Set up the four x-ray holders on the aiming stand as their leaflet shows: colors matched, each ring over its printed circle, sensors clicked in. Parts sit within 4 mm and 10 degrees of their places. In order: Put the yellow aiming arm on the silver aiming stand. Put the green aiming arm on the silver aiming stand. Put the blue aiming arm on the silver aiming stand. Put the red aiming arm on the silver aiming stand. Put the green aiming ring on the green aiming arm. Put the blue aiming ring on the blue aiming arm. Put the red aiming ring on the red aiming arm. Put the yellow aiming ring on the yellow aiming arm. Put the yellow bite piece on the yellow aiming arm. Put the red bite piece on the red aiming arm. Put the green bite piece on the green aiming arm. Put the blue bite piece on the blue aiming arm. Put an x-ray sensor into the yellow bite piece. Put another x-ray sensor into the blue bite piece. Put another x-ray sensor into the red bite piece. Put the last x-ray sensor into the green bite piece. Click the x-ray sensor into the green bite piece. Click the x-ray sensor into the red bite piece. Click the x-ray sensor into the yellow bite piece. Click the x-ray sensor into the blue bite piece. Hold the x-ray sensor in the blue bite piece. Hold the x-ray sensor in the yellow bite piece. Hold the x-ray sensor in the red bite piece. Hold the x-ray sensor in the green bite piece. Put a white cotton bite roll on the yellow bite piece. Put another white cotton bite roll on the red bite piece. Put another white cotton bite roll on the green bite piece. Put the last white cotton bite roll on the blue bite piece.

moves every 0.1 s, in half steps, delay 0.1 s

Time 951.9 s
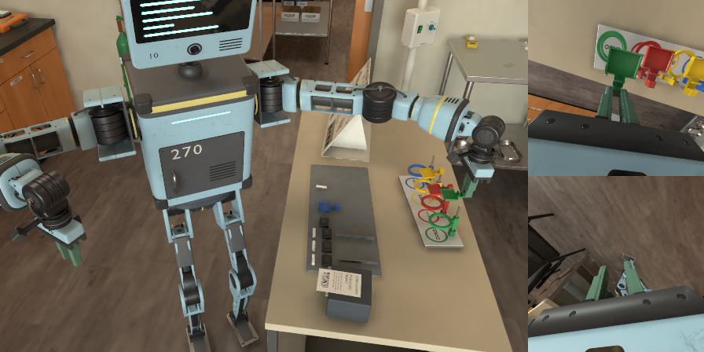C537 R377696425500600499415501553029e312649468 L646704499500600500502500600013e580648538

L500502500
hold
hold
hold
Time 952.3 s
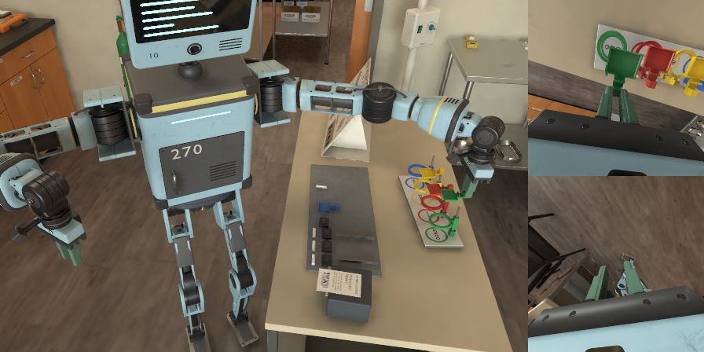C537 R377696425500600499415501553029e312649468 L646705499500600500502500600013e580648538

L497502497
L495502494499498499500
L490504487
L486506483
L486508480
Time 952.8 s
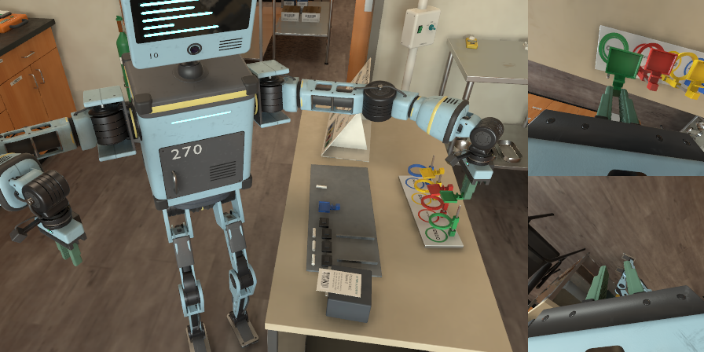C537 R377696426500600499415501553029e312649468 L645705498501600500501500600013e580648540

L488508481497498500500
L489508486
L495508494
L499514496
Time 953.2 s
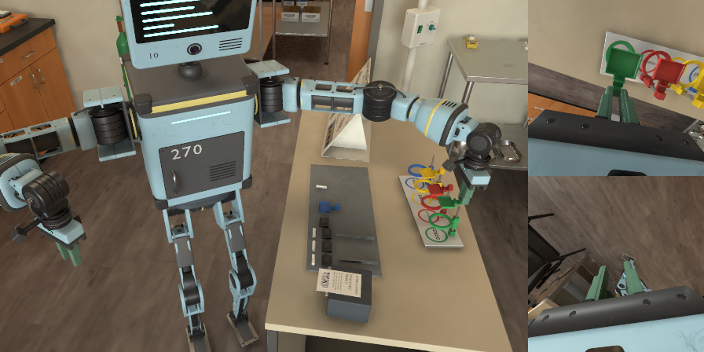C537 R377696425500600499415501553029e312649468 L642707494501600499500501600013e580648541

L500518497
L501516499
L503512500
L504510502
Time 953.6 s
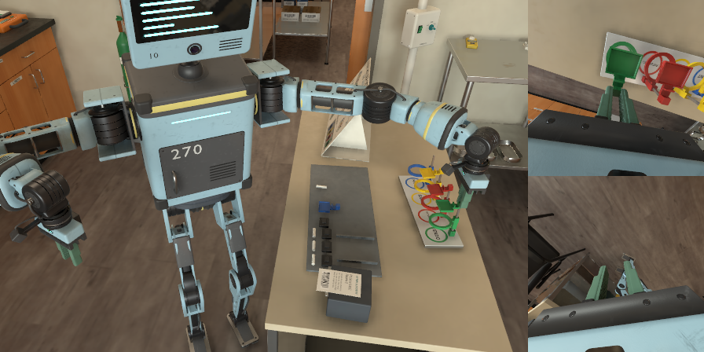C537 R377696425500600499415501553029e312649468 L642710493501600499500501600013e580650540

L506508500
L503506500
hold
hold
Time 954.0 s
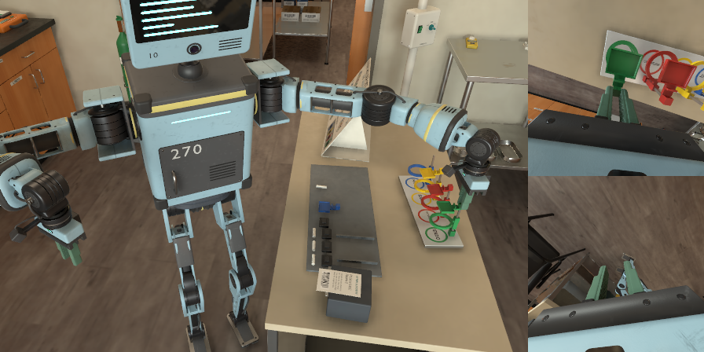C537 R377696426500600499415501553029e312649468 L643711493501600498500502600013e580651538

hold
L501506501501500499516
hold
hold
hold
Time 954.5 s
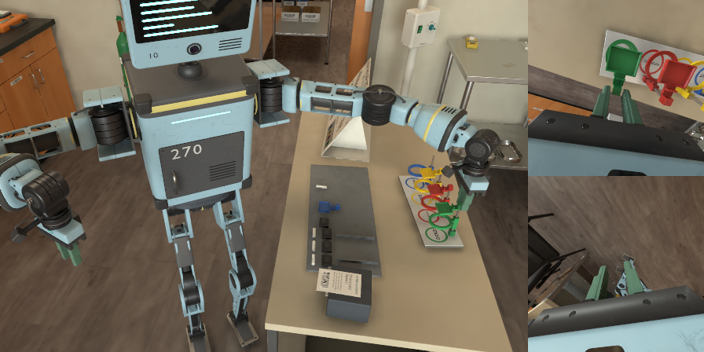C537 R377696426500600499415501553029e312650468 L643712493501600499501501600028e580651539

hold
hold
hold
hold
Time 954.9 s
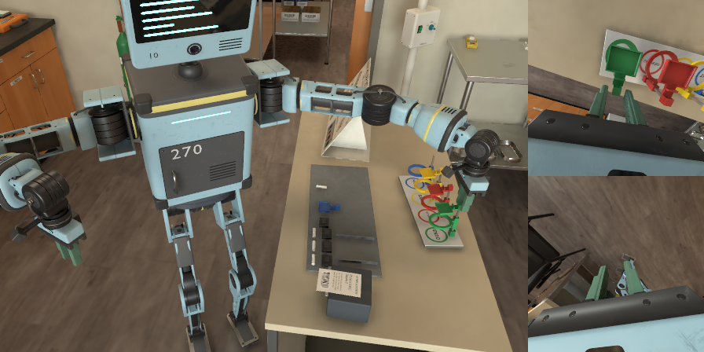C537 R377696426500600499415501553029e312649468 L643712493501600499501501600029e580651539

L500488500
L500476500
L500462500
L500456500
